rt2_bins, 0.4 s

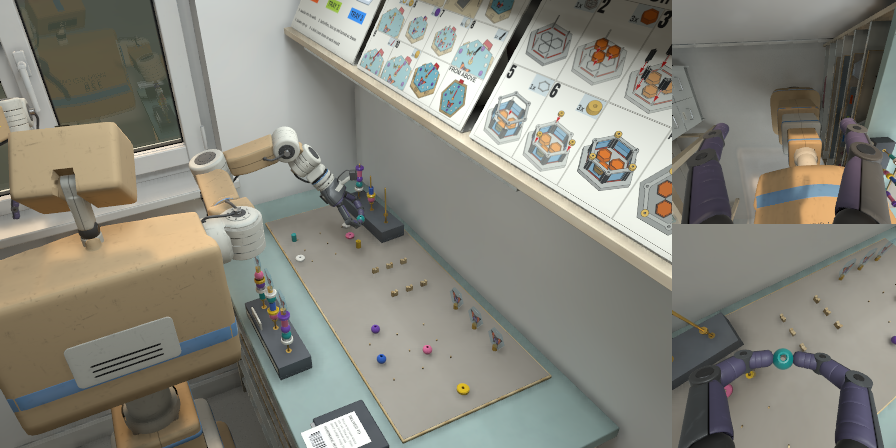R 198 -653 149, -37 -53 -77, -82 57 1, 18, tips 0 -19 130, 0 16 131. L 398 98 320, 0 0 -100, 0 -100 0, 126, tips 0 75 146, 0 -74 147. Base. Camera -953 -87 1001, 77 -32 -56, -42 -91 -5

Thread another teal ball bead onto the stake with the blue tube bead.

0 193 105 145 127 127 184 249 128 128 128 128 127 127 128 128 128 128 128 128 0 128 128 128 128 128 128 128 128 128
